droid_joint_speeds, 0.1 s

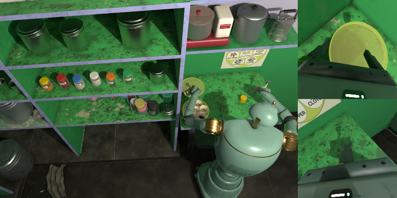R joints 62 22 -58 82 41 -83 -99, 681 -151 123, 76 -5 -65, -9 -100 -3, 0. L joints 30 35 -15 84 31 -80 -99, 596 476 30, 58 39 -71, 68 -72 15, 110. Torso joints 367. Base. Camera -764 394 1800, 54 19 -82, 26 -96 -6

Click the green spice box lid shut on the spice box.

[0.00, 0.00, 0.00, 0.01, 0.00, -0.02, 0.01, 1.00, 0.08, 0.16, -0.12, -0.20, 0.11, 0.52, -0.45, 0.00, 0.000, 0.000, 0.000, 0.00]
